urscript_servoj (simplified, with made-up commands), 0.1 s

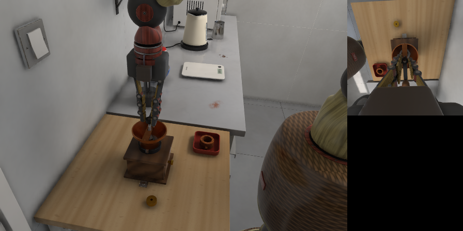R joints -2 9 26 97 0 48 -83, 567 21 197, 0 0 -100, 100 -8 0, 19. Torso joints 258. Camera 465 588 608, 5 -81 -58, -99 -9 4
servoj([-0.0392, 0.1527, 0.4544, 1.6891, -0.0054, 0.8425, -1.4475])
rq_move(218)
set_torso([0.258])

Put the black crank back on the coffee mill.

servoj([-0.0374, 0.1567, 0.4566, 1.6876, -0.0063, 0.8380, -1.4488])
rq_move(229)
